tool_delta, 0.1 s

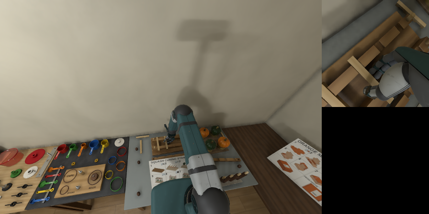R 52 962 539, -59 80 -9, 77 59 25, 28, tips 15 26 125, 24 68 126, 6 68 125. Base. Camera 1033, 0 68 73, 100 0 0

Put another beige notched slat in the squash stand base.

R499502498500501501499t500500500i500500500m500500500 B500500500
